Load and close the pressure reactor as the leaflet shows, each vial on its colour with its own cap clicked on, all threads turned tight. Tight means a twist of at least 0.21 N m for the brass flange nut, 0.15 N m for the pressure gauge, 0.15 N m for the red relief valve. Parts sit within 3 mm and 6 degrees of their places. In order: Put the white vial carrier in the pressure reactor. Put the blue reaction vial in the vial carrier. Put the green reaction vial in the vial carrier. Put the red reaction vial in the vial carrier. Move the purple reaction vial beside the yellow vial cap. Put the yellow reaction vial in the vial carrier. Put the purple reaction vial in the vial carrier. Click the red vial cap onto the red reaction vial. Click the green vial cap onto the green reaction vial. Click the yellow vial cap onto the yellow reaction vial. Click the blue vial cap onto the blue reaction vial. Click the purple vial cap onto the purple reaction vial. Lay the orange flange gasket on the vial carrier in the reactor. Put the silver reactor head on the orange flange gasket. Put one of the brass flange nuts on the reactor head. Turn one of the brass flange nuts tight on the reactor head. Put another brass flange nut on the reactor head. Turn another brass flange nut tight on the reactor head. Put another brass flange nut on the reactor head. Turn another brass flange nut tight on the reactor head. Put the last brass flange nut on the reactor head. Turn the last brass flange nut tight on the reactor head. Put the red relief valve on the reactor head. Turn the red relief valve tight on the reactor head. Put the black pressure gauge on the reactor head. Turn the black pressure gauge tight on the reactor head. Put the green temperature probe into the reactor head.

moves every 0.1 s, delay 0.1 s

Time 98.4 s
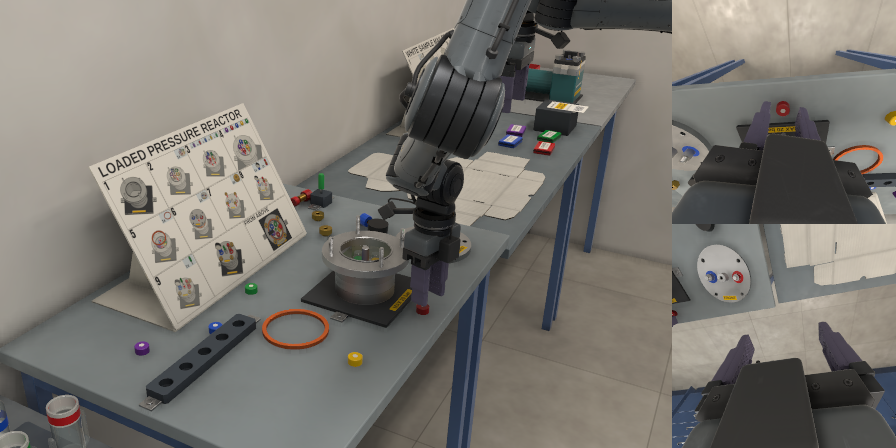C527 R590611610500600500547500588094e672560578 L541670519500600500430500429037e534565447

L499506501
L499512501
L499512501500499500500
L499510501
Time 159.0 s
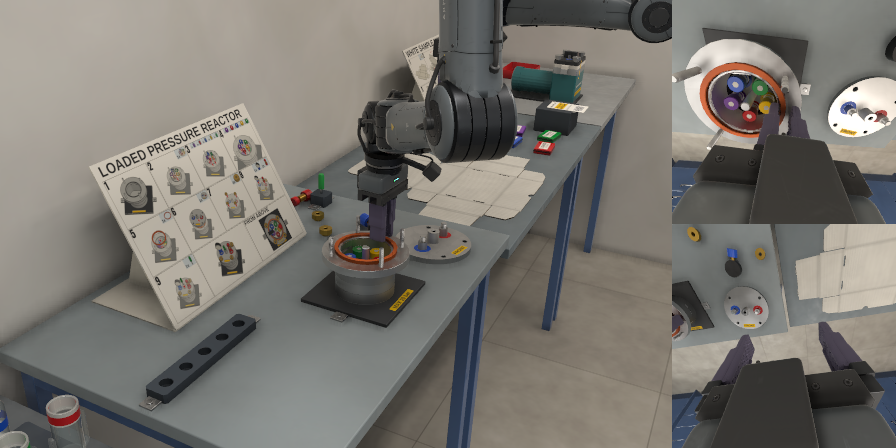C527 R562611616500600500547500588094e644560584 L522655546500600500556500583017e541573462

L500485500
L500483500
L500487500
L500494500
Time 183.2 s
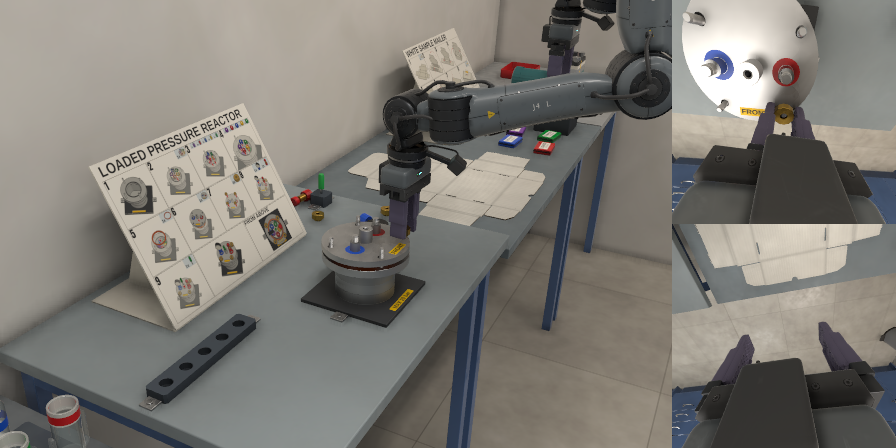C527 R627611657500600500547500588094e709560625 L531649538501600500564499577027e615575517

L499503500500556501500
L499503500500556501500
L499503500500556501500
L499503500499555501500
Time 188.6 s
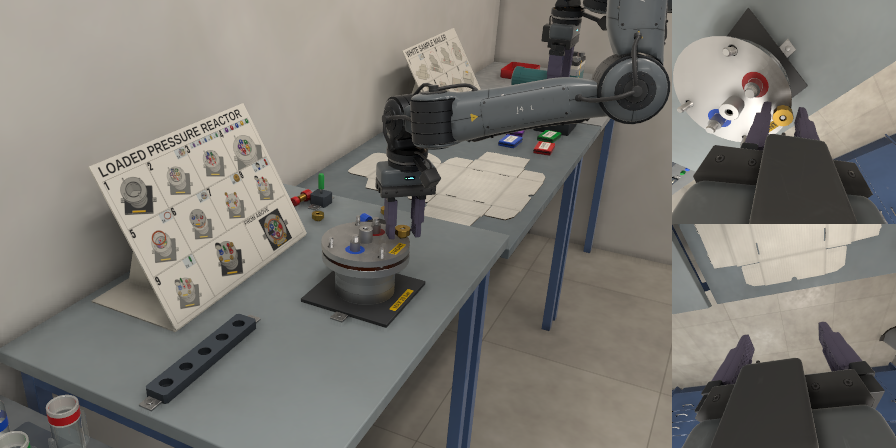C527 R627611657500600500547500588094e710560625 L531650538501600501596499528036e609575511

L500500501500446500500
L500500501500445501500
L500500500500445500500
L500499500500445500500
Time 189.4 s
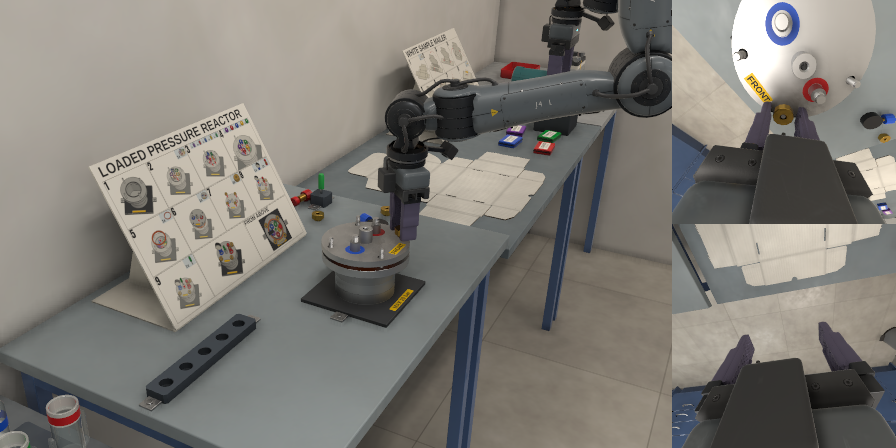C527 R627611657500600500547500588094e710560625 L531650539500600500459500591036e618575521

L499500501500445500500
L499500500499445500500
L499500500499445500500
L499500500500445500500
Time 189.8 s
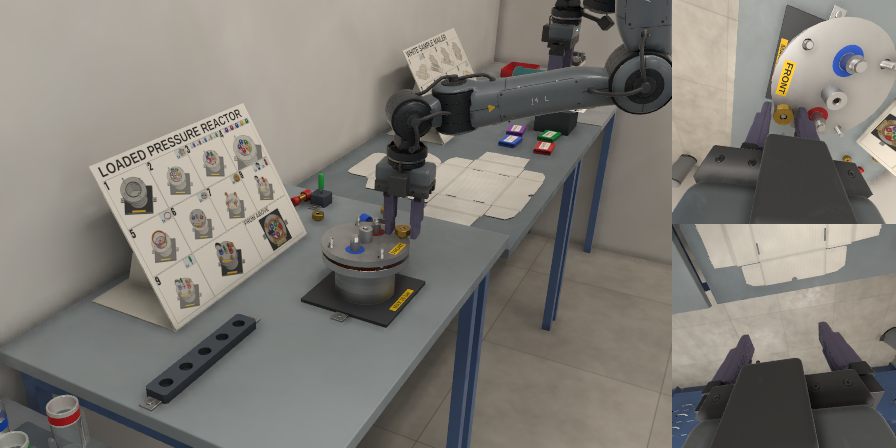C527 R627611657500600500547500588094e710560625 L531650539500600500404500529036e617575526

L499500500500448500464
L500500499499462500500
L500500499499478500500
L500500500500490500500
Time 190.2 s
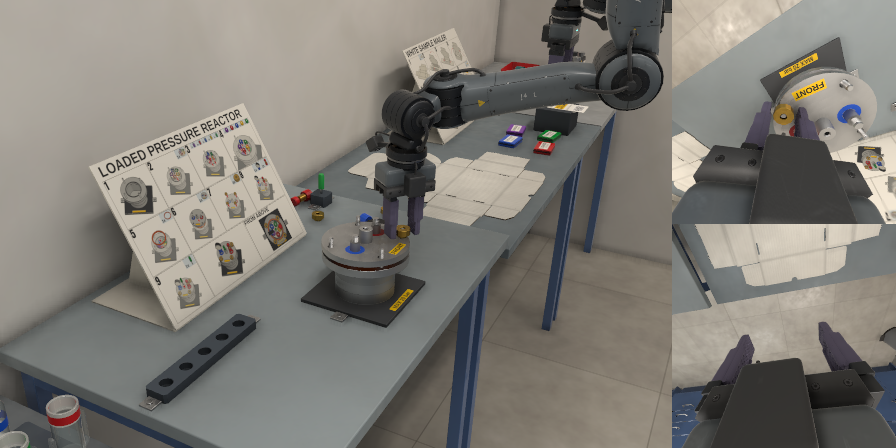C527 R627611657500600500547500588094e710560625 L531650539500600500410500456036e615575532

L500500500500497500500
hold
hold
hold
hold
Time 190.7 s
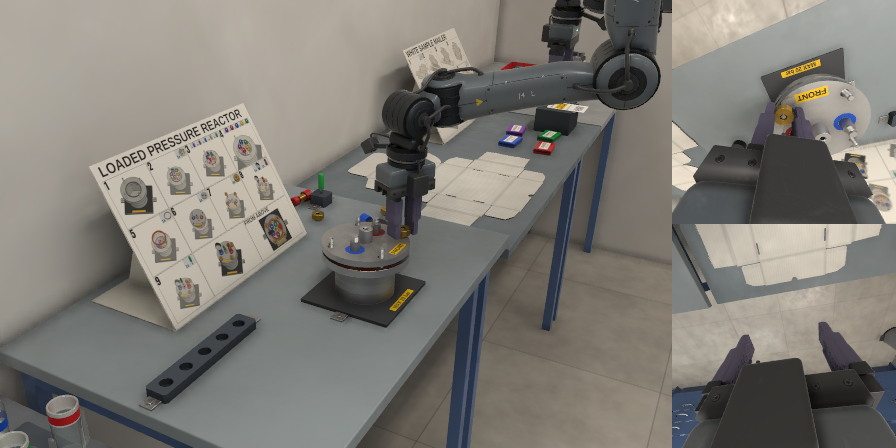C527 R627611657500600500547500588094e710560625 L531650539500600500415500448027e614575533

L500500500500515500500
L500500500500530500500
L500500500500542500500
L500500500500551500500
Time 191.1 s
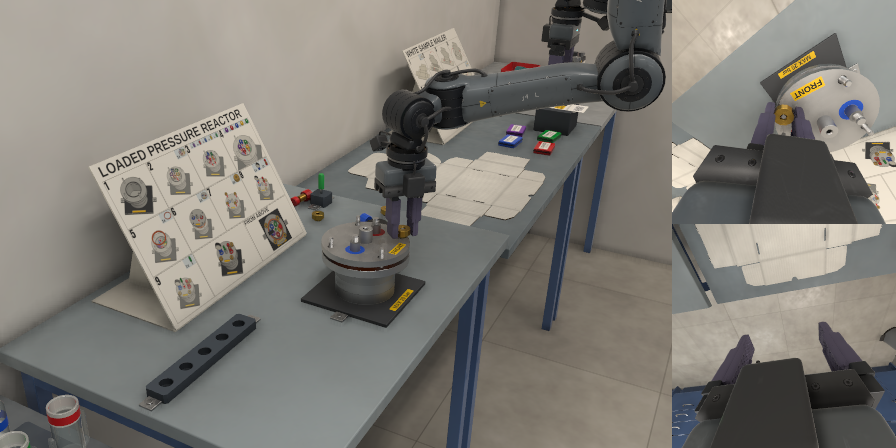C527 R627611657500600500547500588094e710560625 L531650539500600500403500477027e615575531

L500500500500555500500
L500500500500556500500
L500500500500556501500
L500500500500555501500
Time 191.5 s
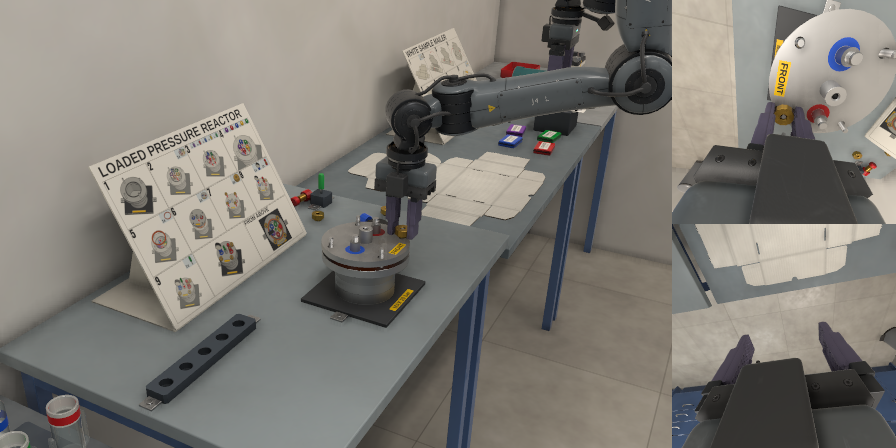C527 R627611657500600500547500588094e710560625 L531650538500600501418500558027e618575525

L500500500500555500500
L500500500500555500500
L500500500500555501500
L500500500500555501500e493500485
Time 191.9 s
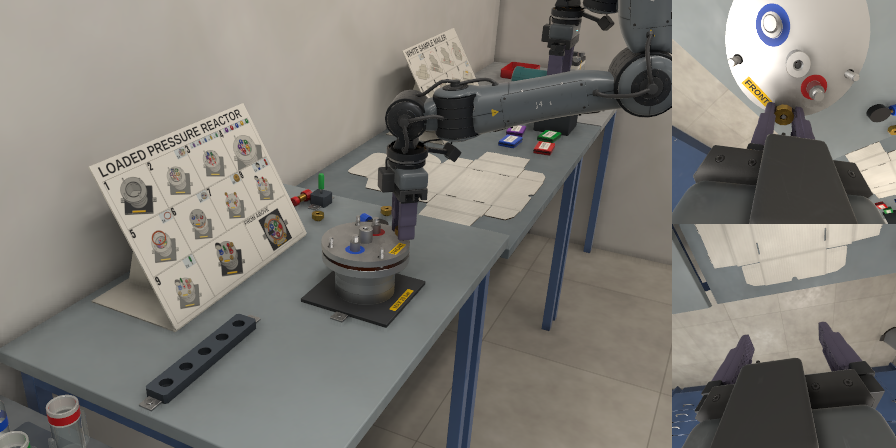C527 R627611657500600500547500588094e710560625 L531650538500600500490500599027e618575521

L500500500500555500500
L500500500499555500500
L500500500500555501500
L499500500500555500500
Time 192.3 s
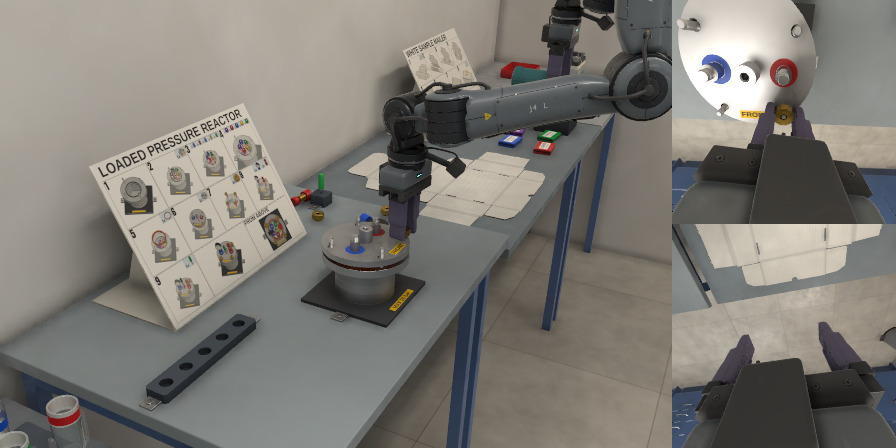C527 R627611657500600500547500588094e709560625 L531650538500600500568500573027e614575515

L499500500499556500500
L499500500500555500500
L499500500500555501500
L499500501500556501500
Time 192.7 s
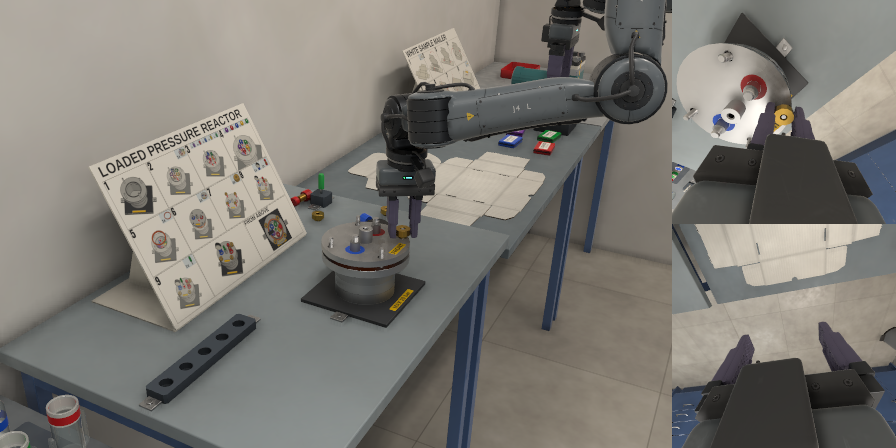C527 R627611657500600500547500588094e710560625 L531650538500600500600500496027e606575509

L499500501500555500500e473491470
L500500501500555501500
L500500501500555501500e473486470
L500500501500555500500
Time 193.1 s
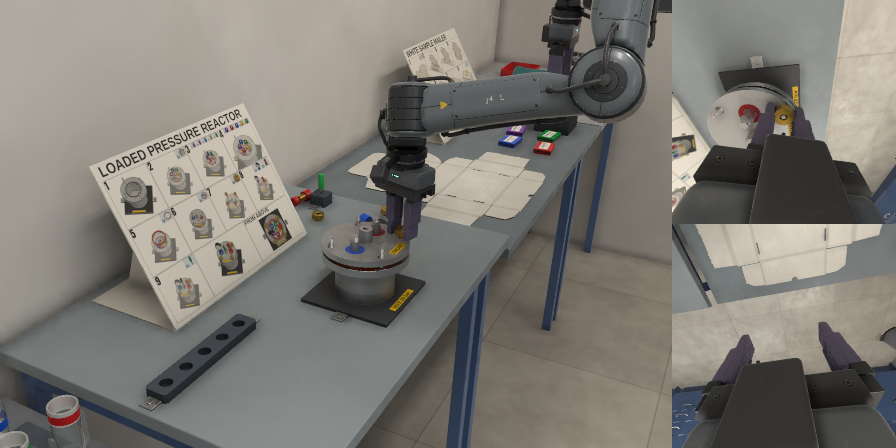C527 R627611657500600500547500588094e709560625 L531650538500600500562500422027e594571495

L500500501500556500500e473485477
L500500501500555500500
L500500501500555500500
L500500501500555500500e478485486
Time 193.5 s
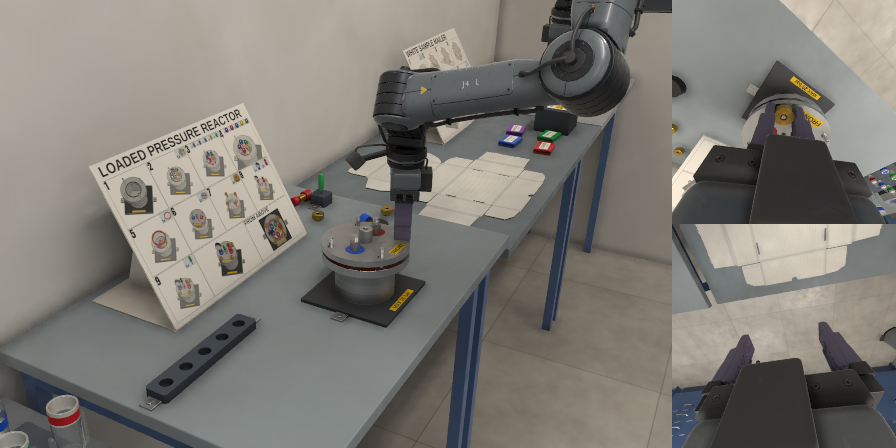C527 R627611657500600500547500588094e709560625 L531650538500600500492500400027e582564485

L500500501500555500500
L501501501500556500500
L501501501500556500500e482486492
L501501500500555500500
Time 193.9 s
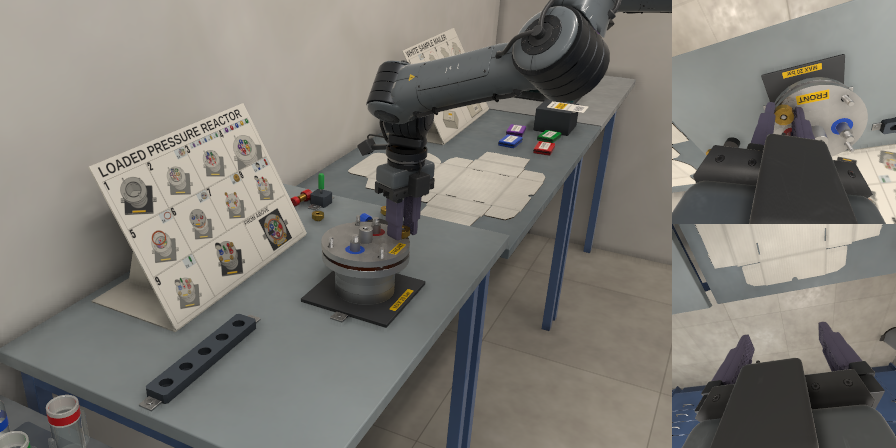C527 R627611657500600500547500588094e710560625 L531650539500600500413500450027e572557480

L501501500500555500500
L501501500500553500510e486489496
L501501500500539500500
L501501500500523500500
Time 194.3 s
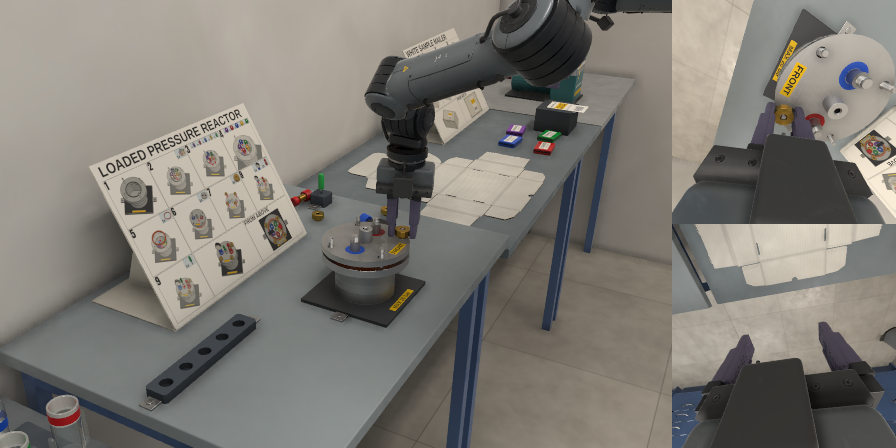C527 R627611657500600500547500588094e709560625 L531650539500600500404500527027e564551477

L501500500500510500500
L499499500500503500500
hold
hold
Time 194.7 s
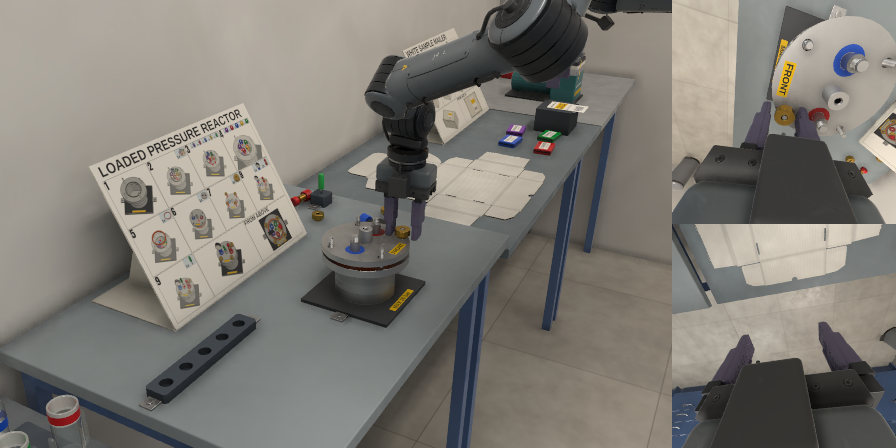C527 R627611657500600500547500588094e710560625 L531650538500600500409500541037e563550477

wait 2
L500500501500485500500
L500500501500469500500
L500500500500458500500e514510502
L500500499500449500500
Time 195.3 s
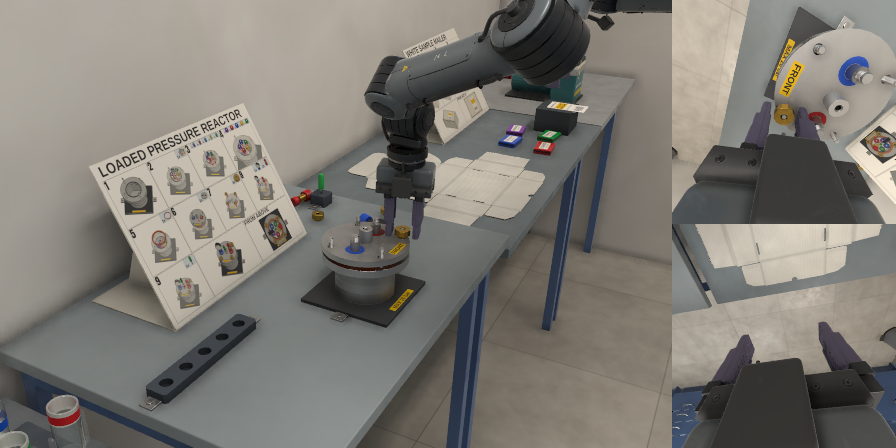C527 R627611657500600500547500588094e709560625 L531650539500600500402500519037e564551477

L500501500500445500500
L499500500500445500500e520515507
L499500500500445500500
L500501500500444500500
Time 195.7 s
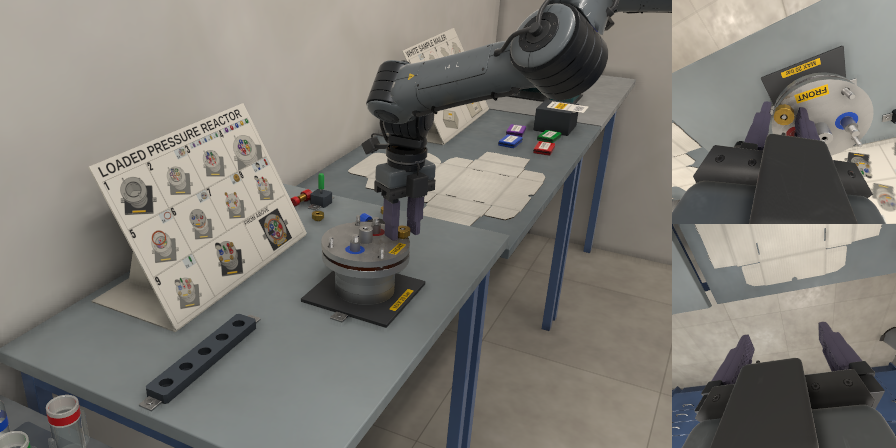C527 R627611657500600500547500588094e709560625 L531650539500600500413500451037e572557480

L500500500500444500500e523516512
L500500499500444500500
L501500500499445500500e525516517
L499500500499445500500
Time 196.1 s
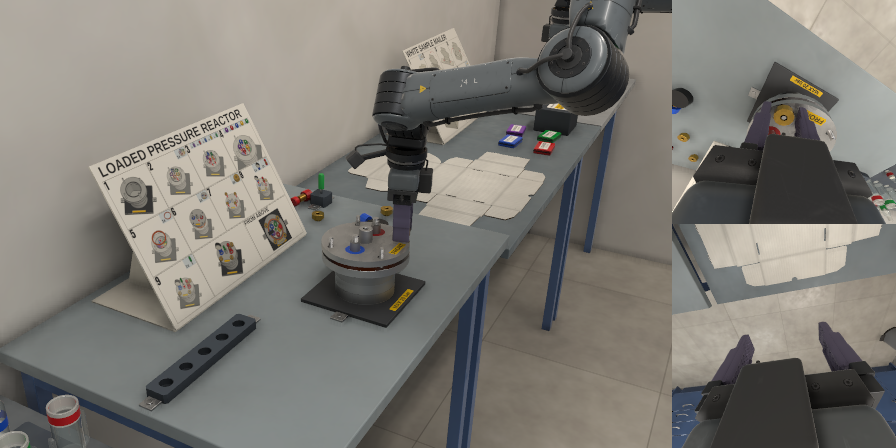C527 R627611657500600500547500588094e710560625 L531650538500600501492501400037e582564484

L500500500500445500500e527515523
L500500499500445500500
L501500500500445500500e529513529
L500500501500445500500
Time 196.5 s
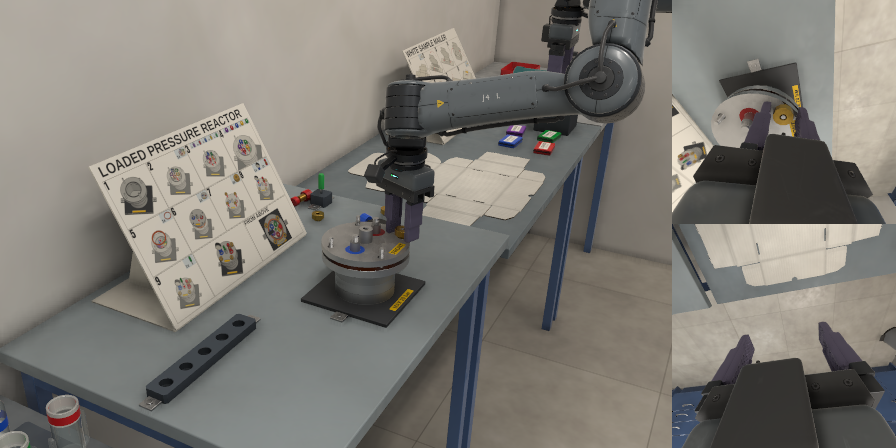C527 R627611657500600500547500588094e710560625 L531650538500600501562500421037e594570495

L500500500499444500500
L500500500499445500500
L500500500500445500500
L500500500500445500500
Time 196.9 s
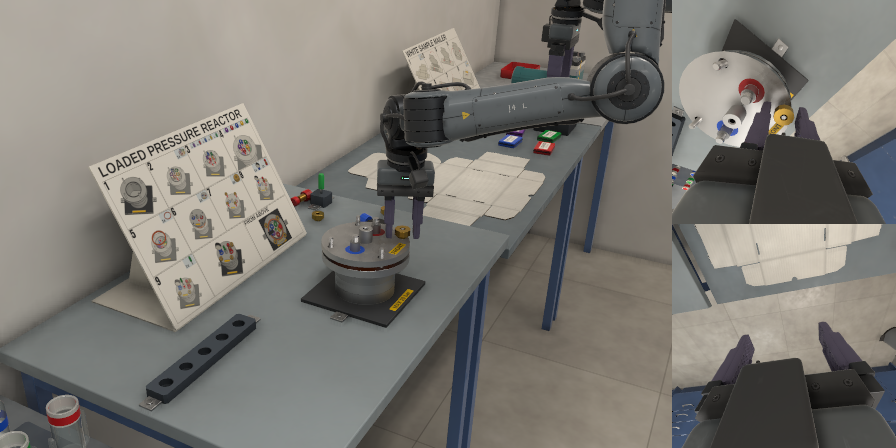C527 R627611657500600500547500588094e710560625 L531650538501600500600499506037e606574508

L500500501499445500500
L500499501499446501500
L500500500500446501500
L500500500500445500500
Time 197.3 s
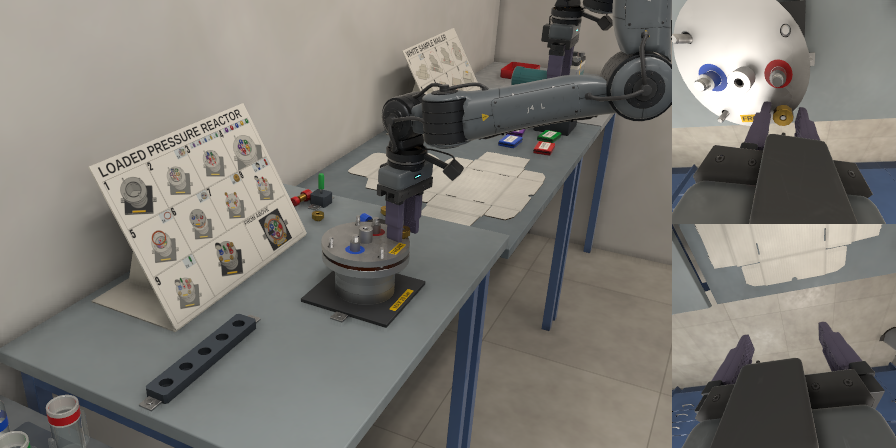C527 R627611657500600500547500588094e710560625 L531650538501600500568499573037e614575515

L499500501500445500500
L499500501499445500500
L500500500499445500500
L500499500500445501500
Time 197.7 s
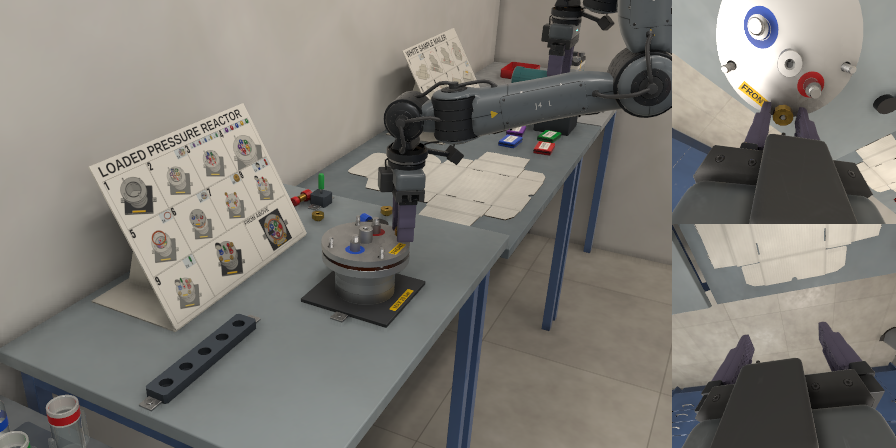C527 R627611657500600500547500588094e710560625 L531650538501600500480500598037e617575520

L500500500500445501500
L499500500500445500500
L499500500500445500500
L499500500500445500500
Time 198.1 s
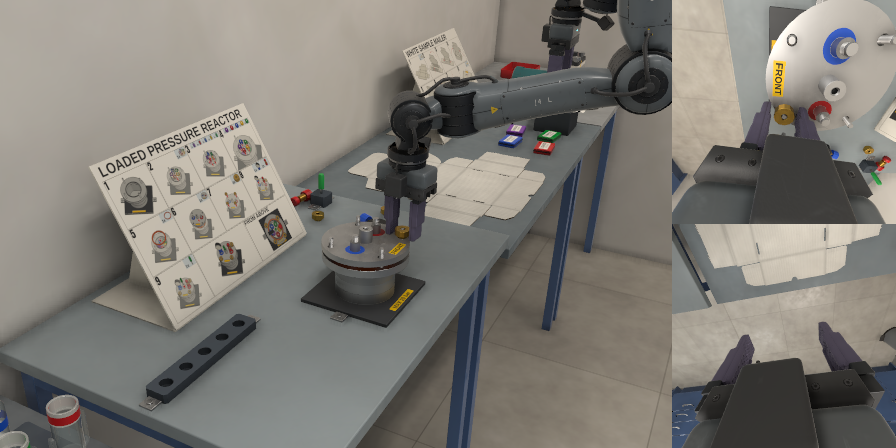C527 R627611657500600500547500588094e710560625 L531650539500600501412500548037e618575525

L500500500500445500500
L499500500499448500463
L500500500499462499500
L500500500500478500500
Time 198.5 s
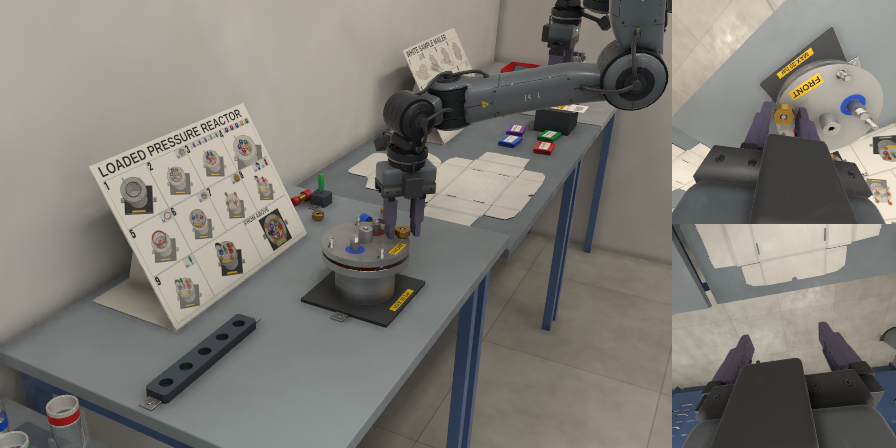C527 R627611657500600500547500588094e710560625 L531650539500600500406500467037e615575531

L500500499500490500500
hold
hold
hold
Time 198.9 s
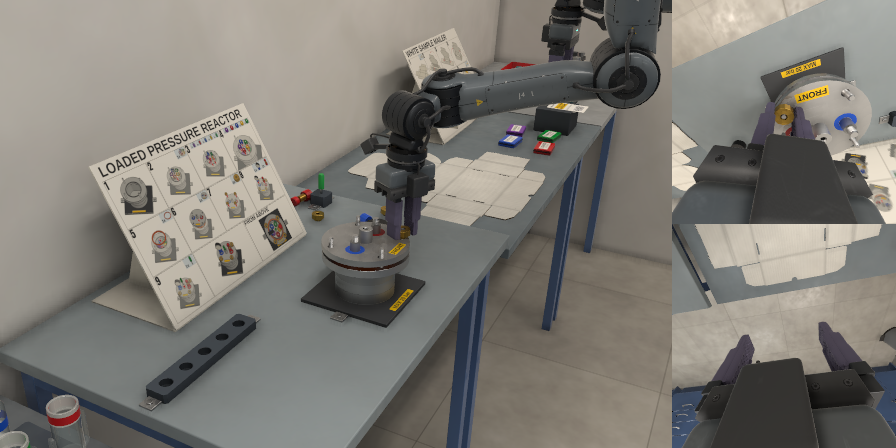C527 R627611657500600500547500588094e710560625 L531650539500600500415500448026e614575533

hold
L500500500500514500500
L500500500500530500500
L500500500500543500500
L500500500500552500500
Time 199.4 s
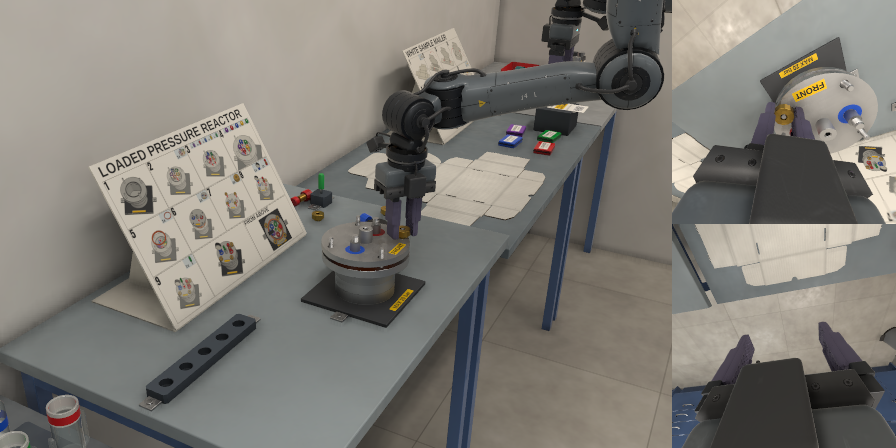C527 R627611657500600500547500588094e709560625 L531650539500600500408500462026e615575531

L500500500500555500500
L500500500499556500500
L500500499499556500500
L500500499500556500500
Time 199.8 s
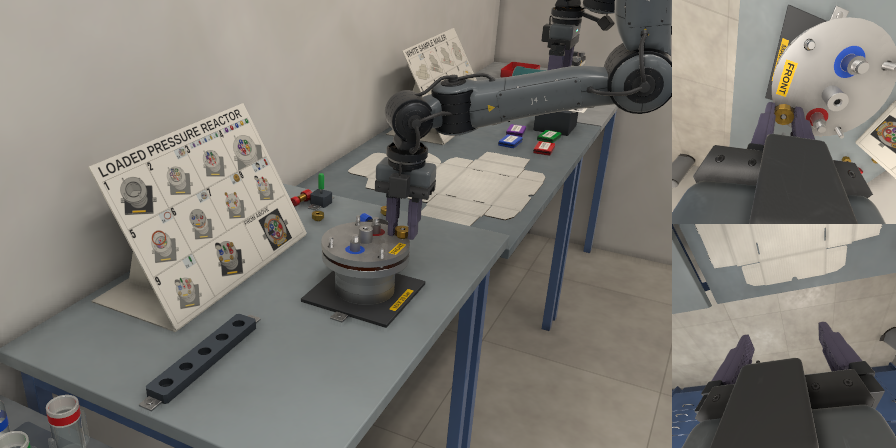C527 R627611657500600500547500588094e709560625 L531650539500600500412500548026e618575525

L500500500500556500500
L499500500500556500500
L499500500500556500500
L499500500500556501500e493501486
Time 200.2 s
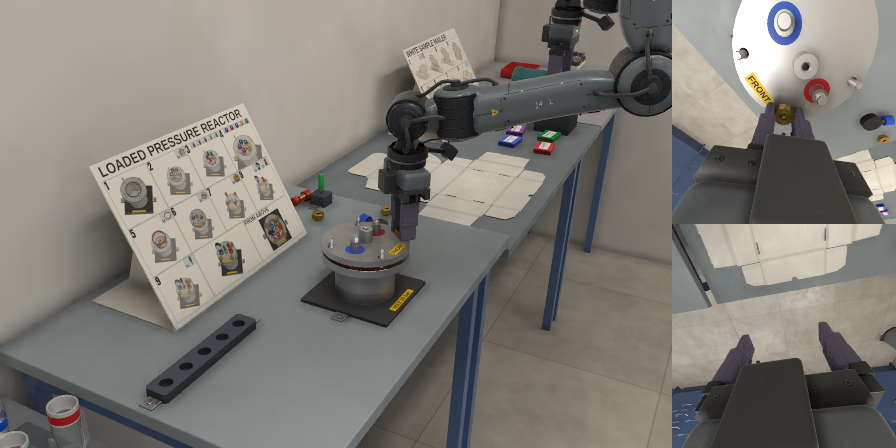C527 R627611657500600500547500588094e709560625 L532650538500600500478500598026e617575521

L499500500500556501500
L499500500500556500500
L499500500500556500500
L499500501500556500500
